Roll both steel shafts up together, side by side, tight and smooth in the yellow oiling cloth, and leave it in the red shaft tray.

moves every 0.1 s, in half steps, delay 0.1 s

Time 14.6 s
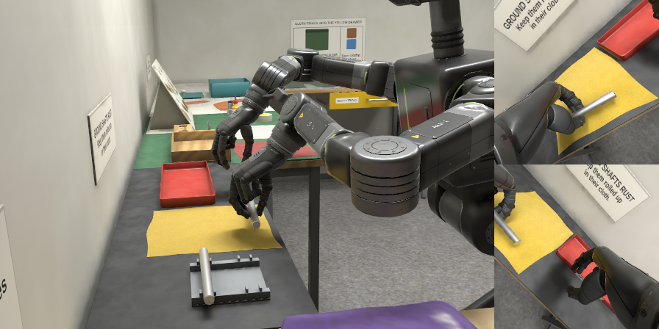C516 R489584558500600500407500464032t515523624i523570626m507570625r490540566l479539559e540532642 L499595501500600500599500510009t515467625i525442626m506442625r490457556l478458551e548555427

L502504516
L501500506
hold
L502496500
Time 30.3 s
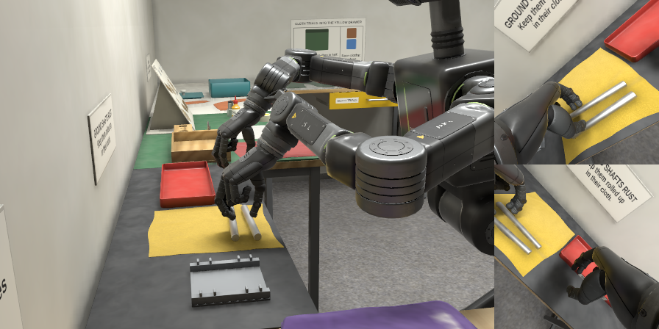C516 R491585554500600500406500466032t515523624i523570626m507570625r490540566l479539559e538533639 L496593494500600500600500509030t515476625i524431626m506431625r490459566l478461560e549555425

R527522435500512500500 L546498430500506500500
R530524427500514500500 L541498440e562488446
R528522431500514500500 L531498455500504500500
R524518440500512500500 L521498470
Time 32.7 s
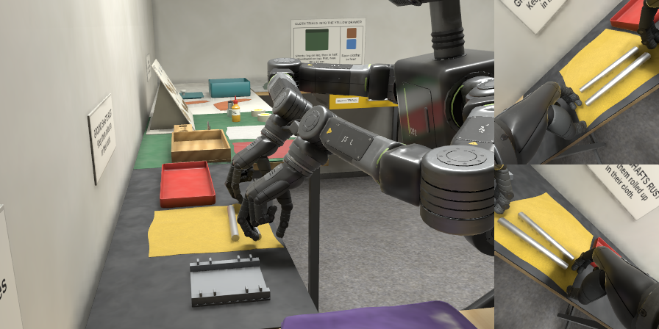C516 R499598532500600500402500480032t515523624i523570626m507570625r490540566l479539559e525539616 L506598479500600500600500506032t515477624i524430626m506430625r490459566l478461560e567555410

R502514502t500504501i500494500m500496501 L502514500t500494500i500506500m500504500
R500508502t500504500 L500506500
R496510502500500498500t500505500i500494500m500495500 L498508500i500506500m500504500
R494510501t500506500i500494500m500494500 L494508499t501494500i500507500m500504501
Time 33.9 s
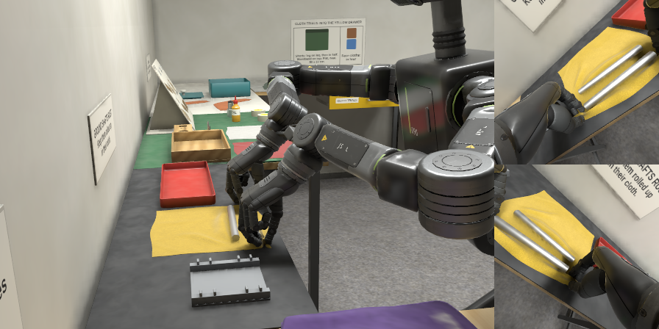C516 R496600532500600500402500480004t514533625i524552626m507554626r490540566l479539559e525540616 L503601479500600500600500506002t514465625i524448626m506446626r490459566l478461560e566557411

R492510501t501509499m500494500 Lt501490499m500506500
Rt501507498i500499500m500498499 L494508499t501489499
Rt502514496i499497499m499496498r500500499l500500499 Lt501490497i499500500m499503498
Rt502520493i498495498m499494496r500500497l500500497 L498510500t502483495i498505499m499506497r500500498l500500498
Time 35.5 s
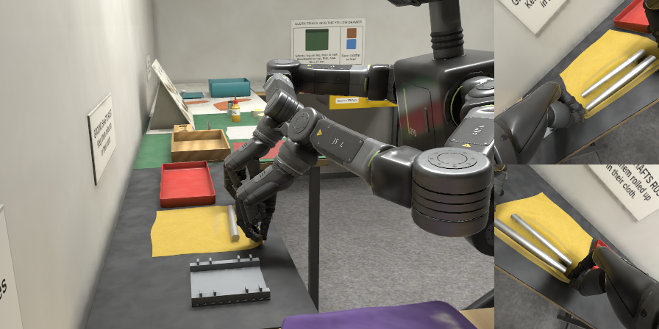C516 R494598532500600500402500480000t514537625i524545624m507549625r491540557l479541552e524538616 L502597479500600500600500506000t515463626i525452625m508450627r490459557l478459552e565555411

R494484501r500501499 L492484501r500499499
R498490500r500502499 L496490500r500499499
R500496500
hold
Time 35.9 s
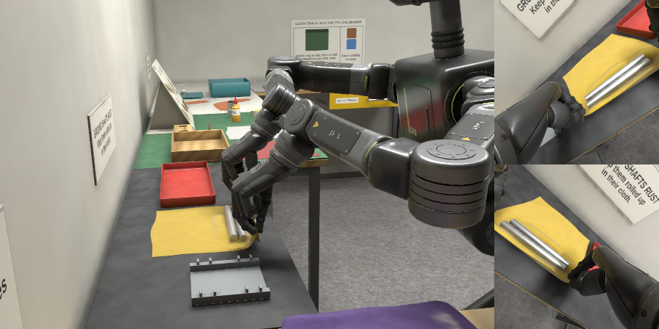C516 R493594532500600500402500480000t514537625i524545624m507549625r490542556l478542551e525537616 L500594479500600500600500506000t515463626i525452625m508450627r490458556l478458551e564553411

L502498502
hold
hold
hold
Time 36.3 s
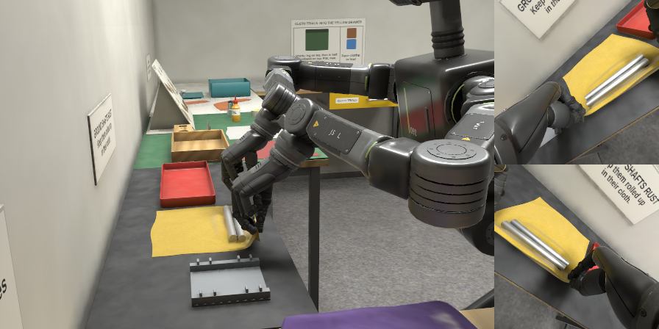C516 R493594531500600500402500480000t514537625i524545624m507549625r490543556l478542551e525537616 L500594479500600500600500506000t515463626i525452625m508450627r490457556l478458551e564553411

R504500502
hold
hold
hold
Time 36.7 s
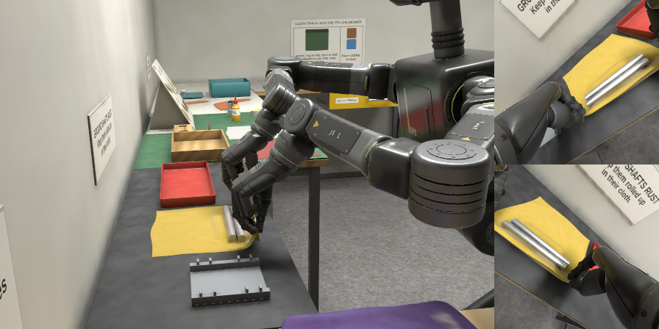C516 R493594531500600500402500480000t514537625i524545624m507549625r490543556l478542551e525537616 L500594479500600500600500506000t515463626i525452625m508450627r490457556l478458551e564553411

hold
hold
hold
hold
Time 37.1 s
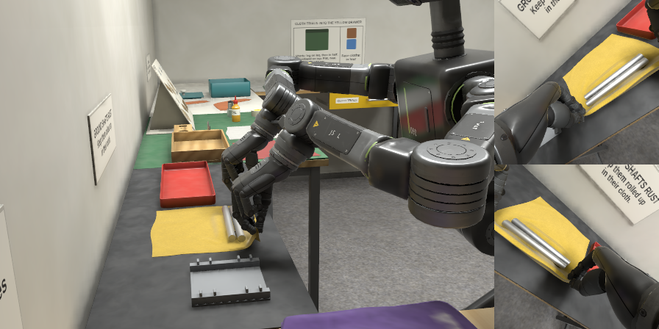C516 R493594532500600500402500480000t514537625i524545624m507549625r490543556l478542551e525537616 L500594479500600500600500506000t515463626i525452625m508450627r490457556l478458551e564553411

hold
hold
hold
hold
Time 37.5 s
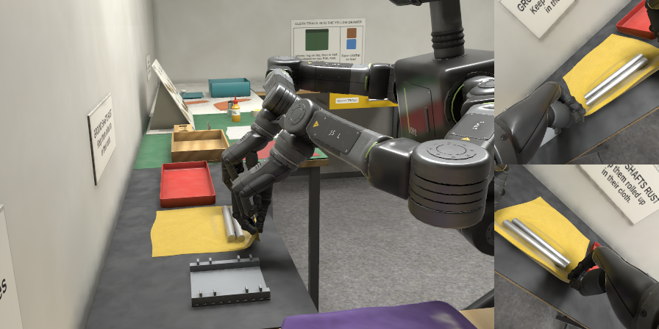C516 R493594532500600500402500480000t514537625i524545624m507549625r490543556l478542551e525537616 L500594479500600500600500506000t515463626i525452625m508450627r490457556l478458551e564553411

hold
hold
R494498499 L496498500
R486496499 L488498499
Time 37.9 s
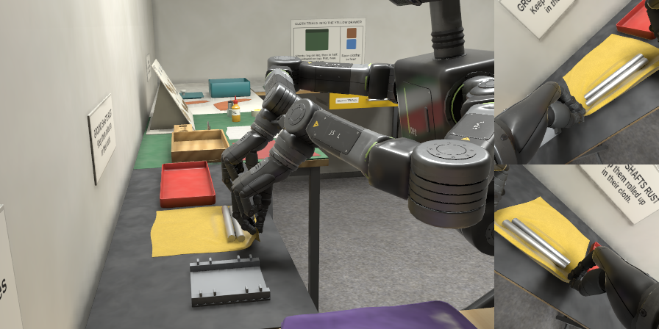C516 R493594532500600500402500480000t514537625i524545624m507549625r490543556l478542551e525537616 L500594479500600500600500506000t515463626i525452625m508450627r490457556l478458551e564553411

R478496498 L480498500
R474498499 L476498499
R474502499 L474500499
R474506499 L474504497
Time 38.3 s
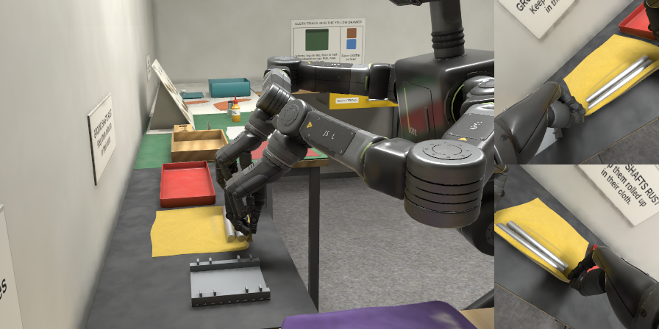C516 R489594531500600500402500480000t514537625i524545624m507549625r490543556l478542551e524537615 L496594478500600500600500506000t515463626i525452625m508450627r490457556l478458551e562553412

R476506497 L476506497
R482506498i497495498 L482506498i497507497
R492502499t502514496i499500500m499498498r500499502l500499501 L490504501t501484495i498502499m497504497r500501502l500501501
R498500502t502503498i500508501m500507499r500499503l501498505 L498500502t501496497i500493500m499495498r500501503l501502505
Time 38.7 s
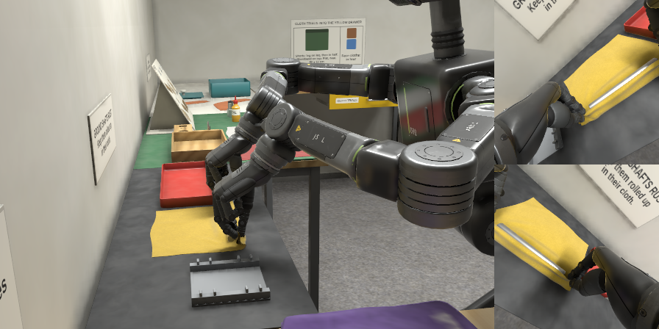C516 R484596530500600500402500480000t514537625i524546624m507549625r490543556l478542551e524538613 L491596477501600500600499506000t515463626i525452625m508450627r490457556l478458551e561554414

Rt501495499i500513501m500512500r500498508l501497506 Lt500505498i501486501m499489498r500502508l500501505
Rt501493499i501515500m500512500r500499505l501499506 Lt501508498i500486500m499489499r500501505l501501507
Ri500513499l500500504 Li499491500
Ri500506500m500502501r500500502l500500503 Lt500504500i499497500r500500502l501501503
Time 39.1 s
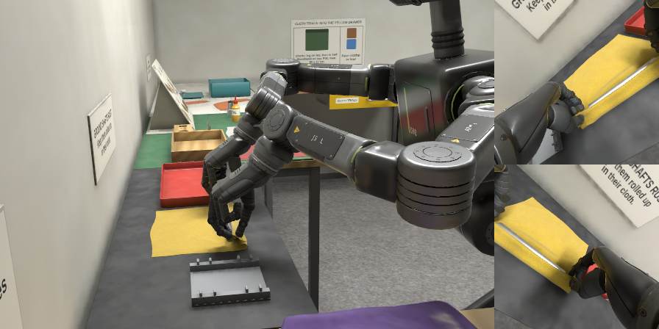C516 R483596530500600500402500480009t515534624i524557625m506560625r490541563l479539557e524538613 L491596478500600500600500506010t515465624i525440626m507440625r490460563l478460557e561554414

Rt500499501r500499503 Li499500500r500500502
R502496500r500500502 Li500501500r500500502
R502488500r500500502 L502488502m501501500r500500502
R502480500r500500501 L502480502
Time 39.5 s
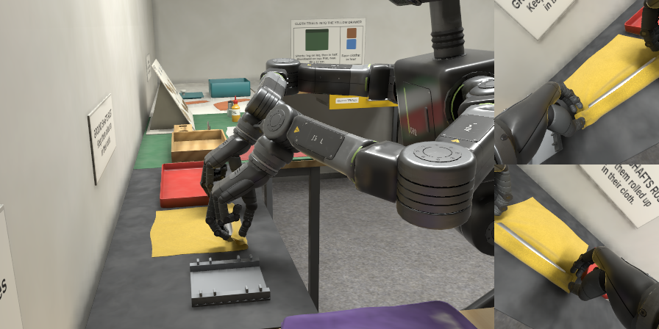C516 R483596530500600500402500480016t515531625i524563625m506562626r490540565l479539560e524538613 L491596478500600500600500506017t515469624i524437625m506437625r490460565l479461560e561554414

R504472500500496500500e502480502 L504472504500504500500
R508472499500492500500t500504500i500497500m500496500 L507472507500508500500t500498500i500503500m500502500
R515480492500482500500t500507500i500495500m500494500 L513480513500518500500t500496500i500505500m500505500
R524490484500470500500i500495500m500494500 L518490522500530500500t500496500i500505500
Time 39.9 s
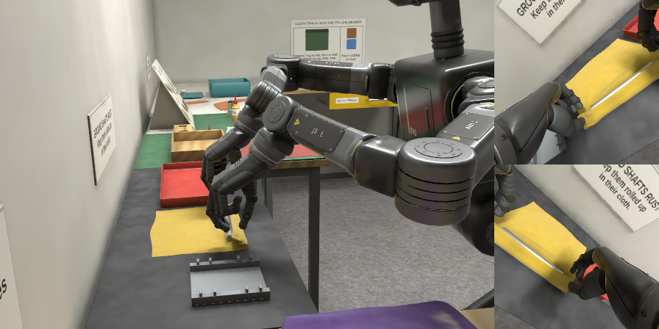C516 R484592530500600500403500477015t515532625i524562626m506561626r490540566l479539560e524535614 L491592478500600500600500504015t515469624i524438625m507438625r490460566l479461560e560553414

R528498483500462500500t500506500i500494500m500494500 L523498529500536500500t500496500i500505500m500505500
R530500481500460500500t500506500i500494500m500494500 L525498529500538502500t500496500i500505500m500505500
R530500481498462500500t500505500i500494500 L525500529500540500500t500496500i500505500m500505500e509494493
R530500481498462500500t501505498i499498499m500497498 L523500529500540500500t500496500i500505500m500505500
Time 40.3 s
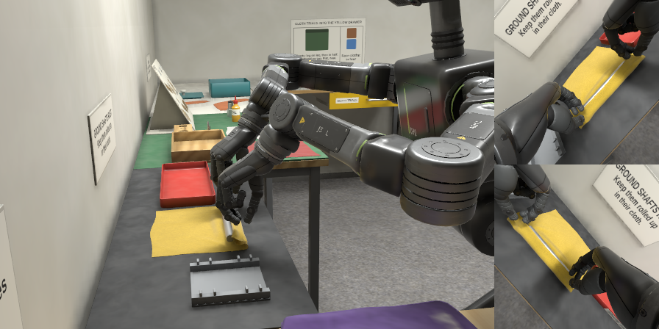C516 R489591526500600501411500455000t515540625i524555626m506553626r490540566l479539560e525535616 L495591483500600500598500481004t515464624i524445626m507445625r490460566l479461560e562553412

R528502483500464500500t501509496i499496498m500495497r500500498l500501498 L521502526500536500500t500496500
R524506484500468500500t501509497r500500497l501500497 L520506524500532500500t500496500
R513516489500480500500t500505499i500498500m499497499r500500497l501500497 L510518515500520500500t500498499i499502499m499502499
R502526496498490500500r500500497l501500497 L499526506502510500500t500493497i498504498m499504498r500500498l500500498
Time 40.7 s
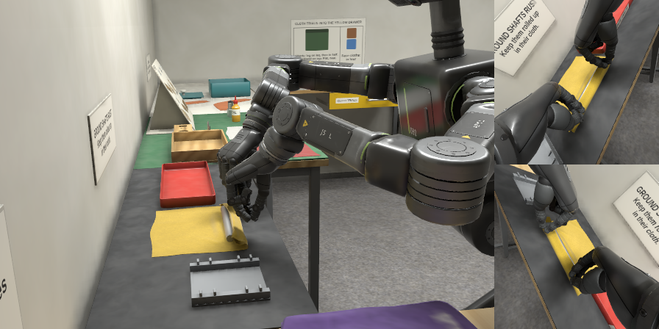C516 R494592522500600501425500434000t515543624i524552625m507551625r490540564l479539558e525536617 L499592488500600500590500456000t515460625i524449626m507449626r490460566l479461560e563552411

R484522498l500501498 L484522500r500500497l501500497
R470512499m500497499r500501498 L470510497500500500500t500496499i500502499m500502499r500500497
R460502496 L462502496r500500497l500500498
R458500496 L458500496l500499498
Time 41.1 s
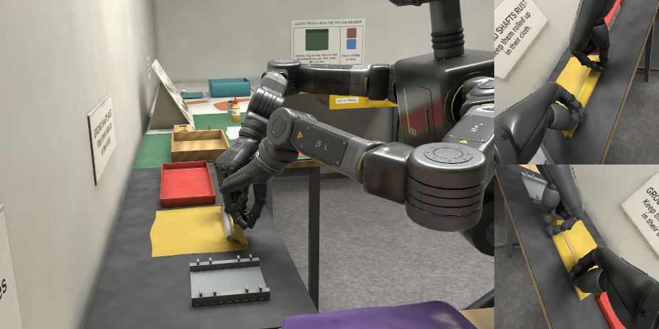C516 R491596521500600500428500431000t515543624i524552626m506551625r490540561l479540555e525539616 L496596488500600500588500452000t515459624i523450625m506450625r490460563l479461557e563554412

R456498495t501510497i499496498m500495498 L456498495t501494498i499504499m500504499r500499498
R458496498t501515494i498493497m499493496r499501498l500501498 L456494495t501489496i498507498m499506497r500499498l500499499
R463488504r500500497 L463486490t502486495i497508497m499507496r500499497l500499498
R469478511r500501497l500501498 L474478483
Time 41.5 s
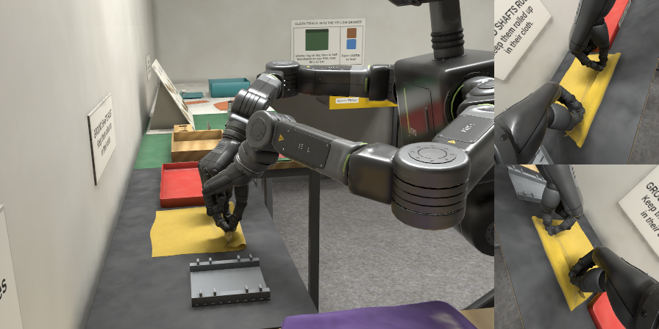C516 R482596520501600500428500431000t515544624i524551625m506551626r490541560l479540555e523540613 L487596487500600500588500452000t515458624i524451625m506451625r490459561l479460555e559555415

R480468520l500501498 L488468477m500506497r500499497l500499498
R493464529500502502500i498495498 L499466474l500499498
R504472537500506502500t501501499i500503500m501503500r500499501l501499501 L504474484r499499498e507486493
R511482543500510500500t500480502i502519502m501520502l501498504 Ll500500499e502490496
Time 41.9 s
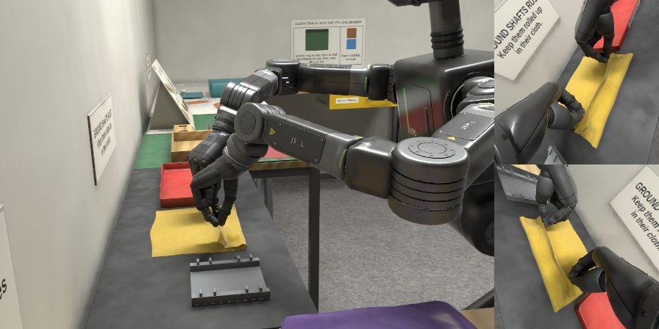C516 R477591523500600500428500431000t515545624i523552625m505550625r490542557l478542552e524537614 L483591483500600500588500452000t515458624i523451625m506451625r490458557l478459552e559553415

R518488558500518498500t500467501i501530500m501531501r500499507l501498506 L504498502500498500500r500499499l500500499
R522486575500524500500t500468500i500522500m500524500r500499506l500499505e528480559 L506498505500496502500t502488495i499505497m499505497r500499499
R525482583500526500500i499515499m500515499l500499504e535482568 L515496512501488508500t501495497i500499499m500499498r500500502l501501501
R527480585500526500500m500506499r500500502l500500502 L524498521503480512500t500508500i501488501m500488500r500503504l501502505
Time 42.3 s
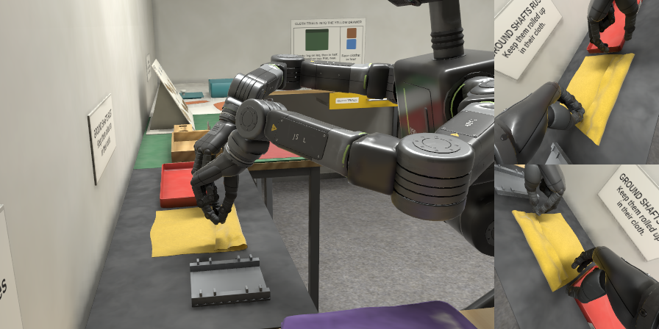C516 R480588535500600500420500440046t515517625i524578626m506578626r490540563l479539558e528535624 L484590482500600500588500453000t515458624i523451625m506451625r490457556l478458551e560551414

R527482583502526498500r500500502 L531502527504474517500t500518501i500482501m501484500r500502508
R526482579502524500500 L535500530504470519500t500518502m500483502l500501503
R519486564500520500500 L535500530506470521500t500511501i500491500m500490501r500500504l500500502
R515490548500514500500 L535500532506468521500r500500502l500500502
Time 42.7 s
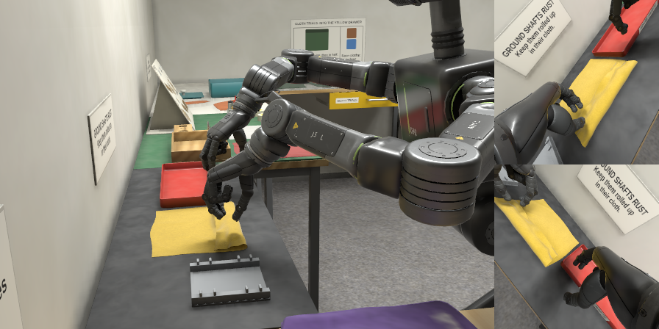C516 R486585551500600500411500455060t515509624i524584626m506584625r490540566l479539560e536533637 L489590487489599501594511469022t515472624i524434626m507435625r490459563l479461556e562553413

R509494525500508498500 L535500532506468519500r500500502
L535500530504470519500l500500502
R502498502 L530500523502476514500
L520498518503482512500
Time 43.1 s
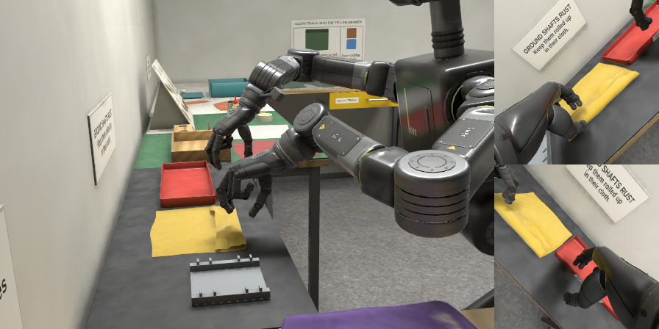C516 R487584558500600499408500462060t515509624i524584626m506584625r490540566l479539560e540533642 L495590493474597501596526491029t515476624i524431626m507431625r490459566l478461558e559559416

L511498509l501500501
L506498505
hold
L502498500500500500500
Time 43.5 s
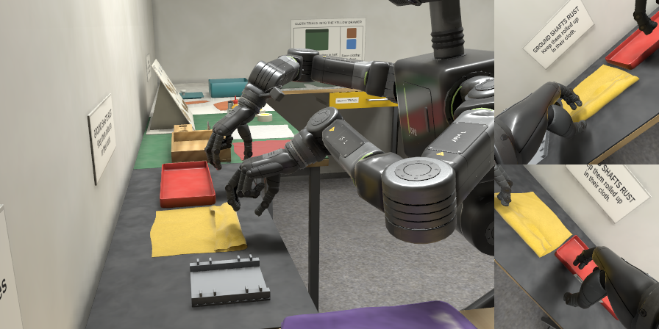C516 R487584558500600500408500462060t515509624i524584626m506584625r490540566l479539560e540533642 L498590495469595500595531499030t515476625i524431626m507431625r490459566l479461560e557561419

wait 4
R500496498 L502498498
hold
hold
hold
Lt504498500i500495500m500499500
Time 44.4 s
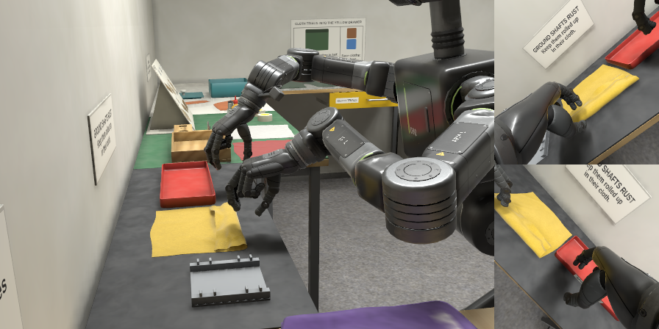C516 R487583558500600500408500462060t515509624i524584626m506584625r490540566l479539560e540533642 L498590495469595500595531499030t515476625i524431626m507431625r490459566l479461560e557561418

Lt527486498i501481501m500488503r500501504l500501501
Lt547466485i502450491m500458502r498491534l499500516
Lt545449469i502441479m498440492r494449553l492480540
Lt519442457i501452473m497435475r493406530l482436536
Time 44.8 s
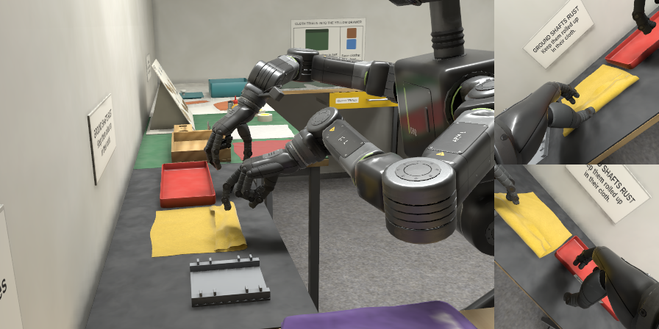C516 R487583558500600500408500462060t515509624i524584626m506584625r490540566l479539560e540533642 L498590495469595500595531499041t555453617i526394623m507401630r490458590l479462571e557561418

Lt495453464i500475480r495413499l480423509
Lt486471477m499482485r499452482
Lt491489491i500496496m500495494l497476484
Lt494497500m500497496r500492492l501491492
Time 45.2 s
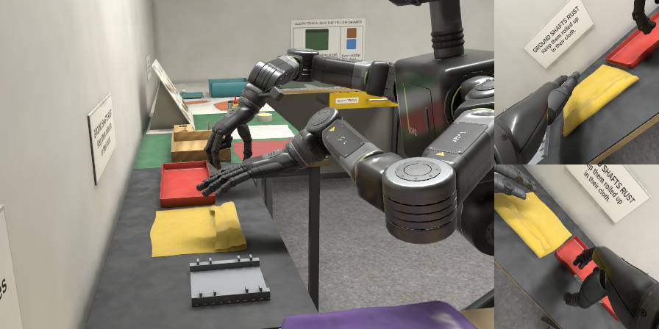C516 R487583558500600500408500462060t515509624i524584626m506584625r490540566l479539560e540533642 L498590495469595500595531499029t560397574i526358598m504349605r483362605l459384592e557561418

Ri500501500 Lm500498498
Rt500495501i498507501m499488496 Lt498500501l501498498
Rt500488501i495514500m498470481
Rt500482499i494517498m499464462 Lm500499498l500499499
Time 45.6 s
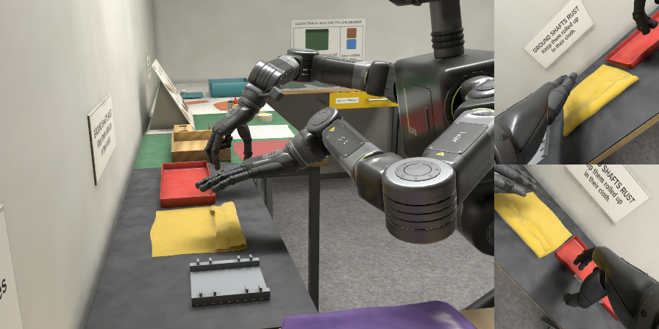C516 R487583558500600500408500462061t515506625i523589627m506576623r490540566l479539560e540533642 L498590495469595500595531499030t555396574i526356597m504346602r483356598l460378586e557561418

Rt500485498i494513497m501475460
Rt500491498
Ri498503499m501497490 Lm500499498
Rm500499494 Lm500499498
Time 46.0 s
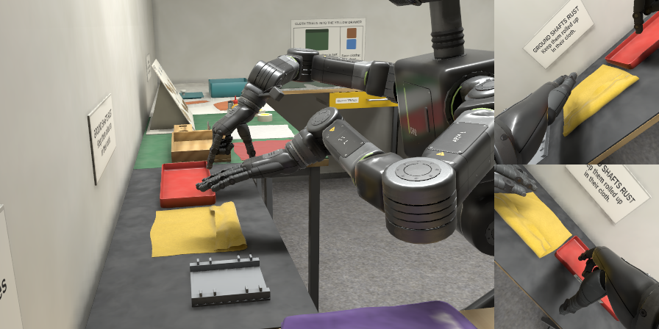C516 R487583558500600500408500462070t515489623i516605624m506544580r490540566l479539560e540533642 L498590495469595500595531499029t555396574i526356597m504348604r483356598l460377585e557561418

Rm500500495 Lm500498497
hold
Lm500497496
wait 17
Rt500509502i500489502 L507536507499492508500e497522512
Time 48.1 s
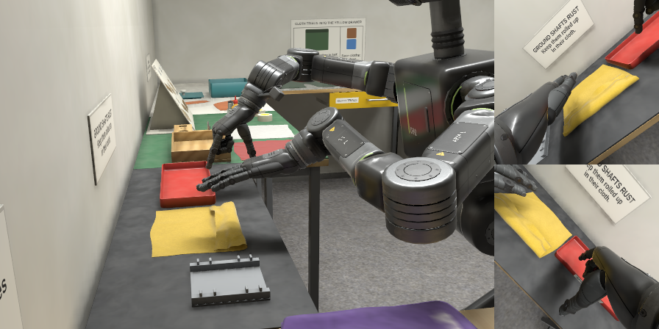C516 R487583558500600500408500462071t515488623i516606624m506543574r490540566l479539560e540533642 L498590495469595500595531499028t555396574i526356597m504349605r483356598l460377585e557561418

Rt500515501i500484501 L515574514498484516500e495552524
Rt500515499i500484496 L520596520500482520500e496574536
Rt500511494i500488489 L516590518500482518500e500574536
Rt500507492i500495492 L511578511499488512500e505556527
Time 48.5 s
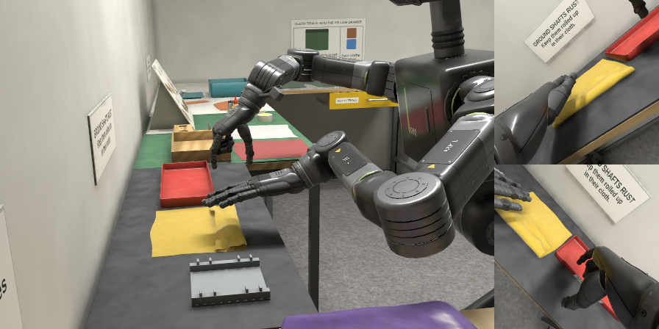C516 R487584558500600500408500462049t515502624i516589624m506543574r490540566l479539560e540533642 L499602497461592497592539507028t555396574i526356597m504349605r483356598l460377585e557570422

Ri500497493 L504562504
Rt500504493 L490534499
Rt500503499i500497500 L476508495
Rt498501497i499500500 L462500494m500497496
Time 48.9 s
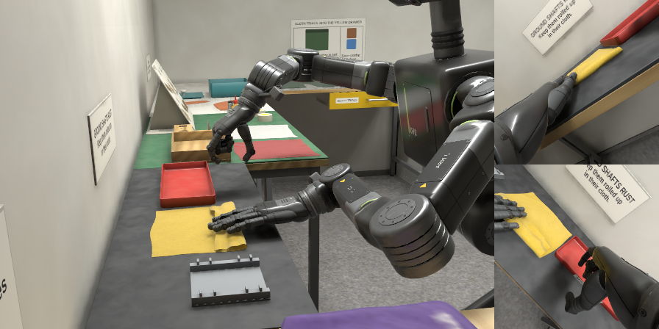C516 R487583558500600500408500462037t515510615i516582613m506543574r490540566l479539560e540533642 L499615499456590494589544511029t556396574i526356597m504348604r483356598l460377585e558578426

Rt499500498 L449500492m500497496
Rt500500498 L441500492m500497497e485484504
L439500491t500501502e483484506
L441500492e483486508
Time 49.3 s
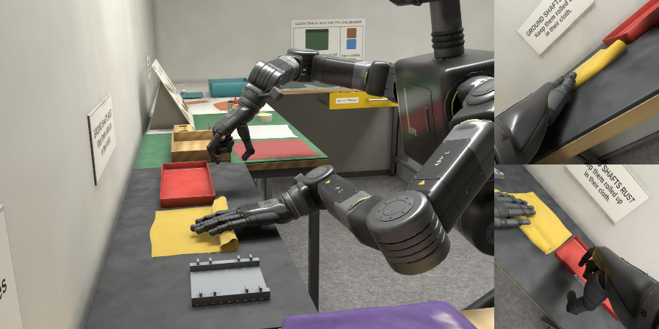C516 R487584558500600500408500462036t514511612i515582613m506543574r490540566l479539560e540533642 L490615497456590495589544511028t555395573i526356597m504348604r483356598l460377585e556576427

L445496492m500498498
L464480494m500499499
L494464497t500501502m500499499
L546466505
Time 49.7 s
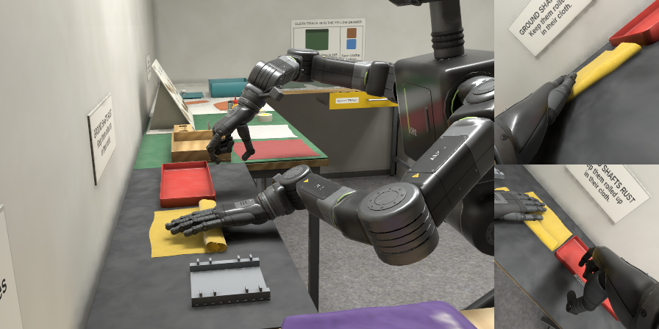C516 R487584558500600500408500462036t515512612i515582613m506543574r490540566l479539560e540533642 L479614496457590494589544511030t555396575i526356597m504345601r483356598l460377585e553574428

L583486511t500500499e516504486
L569518509e515514494
L528538503
L492532499
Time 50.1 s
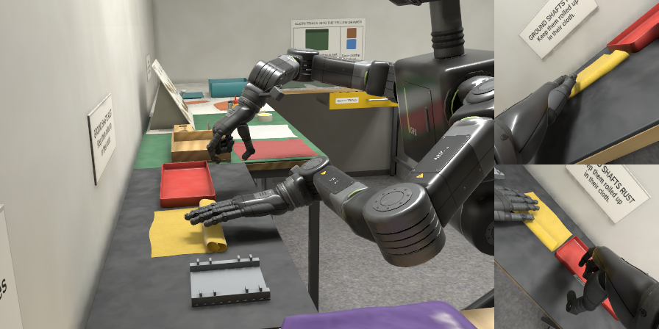C516 R487583558500600500408500462036t515512612i515582613m506543574r490540566l479539560e540532642 L490611498456590495589544511031t555396575i526356597m504345600r483356598l460377585e555574426

L476510497
L460500496t500500501
L449500492l500501501
L441500492e483488510
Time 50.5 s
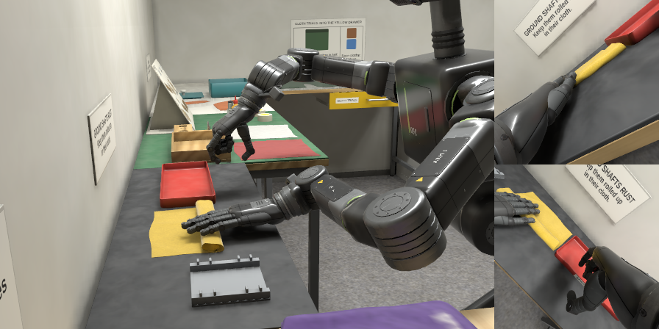C516 R487583558500600500408500462036t515512612i515582613m506543574r490540566l479539560e540533641 L486615497456590494589544511030t555396573i526356597m504345600r483356598l460377585e555576427

L439500491t500501502e481486512
L441502492e480488514
L445498492t501501502
L466480494
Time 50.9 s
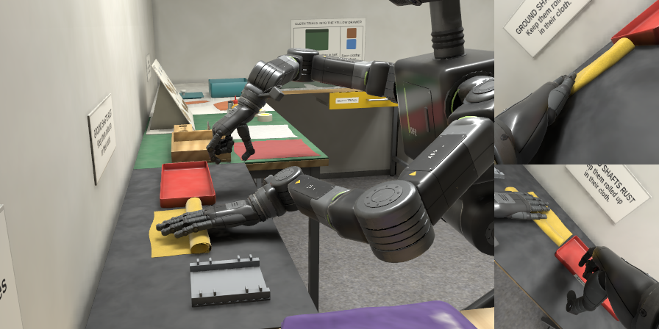C516 R487584558500600500408500462036t515512612i515582613m506543574r490540566l479539560e540533641 L473615496456590495589544511030t555395574i526356597m504345600r483356598l460377585e552573430

L494464497
L544466505t501501501
L582482509t501500500e518500480
L570496507t499499499
